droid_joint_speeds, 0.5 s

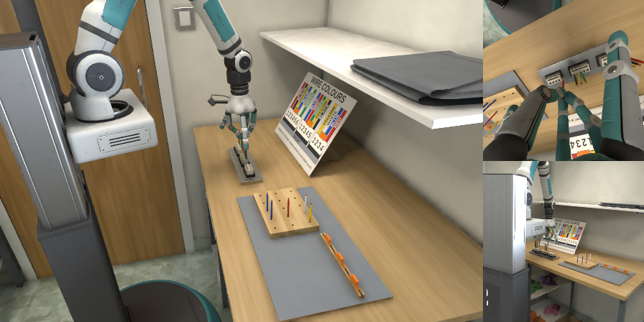R joints -7 26 125 0 29 8, 479 51 155, 0 0 -100, 100 -1 0, 1, tips 0 -7 146, 100 -32 140, 5 6 147, -6 7 147, -92 -30 144. Torso joints 774. Base. Camera 23 -912 630, 37 80 -48, 90 -44 -4

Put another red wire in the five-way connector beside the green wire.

[-0.20, 0.23, -0.25, 0.00, 0.02, 0.20, 1.00, 0.000, 0.000, 0.000, 0.000, 0.000, 0.000, 0.000, 0.000, 0.000, 0.000, 0.000, 0.000, 0.004, -0.001, 0.000, 0.000, 0.000, 0.000, 0.000]
